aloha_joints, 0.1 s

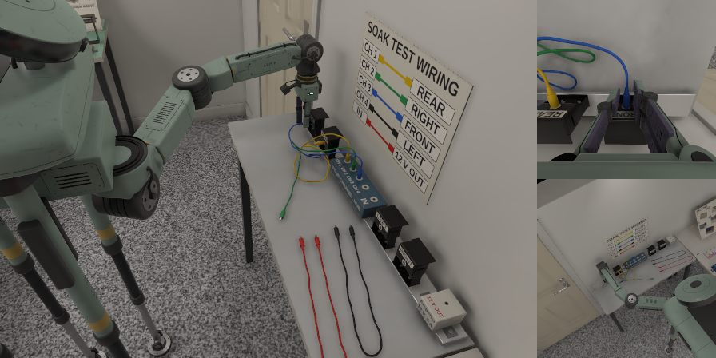R joints -64 101 88 60 -99 -97 2, 767 355 69, 1 0 -100, -1 100 0, 21. Torso joints 575. Base. Camera 374 -657 756, 19 73 -66, 97 -26 -1
[-1.120, 1.771, 1.543, 1.055, -1.734, -1.687, 0.041, 0.18, 0.575, 0.000, 0.000, 0.000]

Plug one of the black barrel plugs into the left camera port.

[-1.115, 1.793, 1.529, 1.042, -1.745, -1.712, 0.046, 0.18, 0.575, 0.000, 0.000, 0.000]
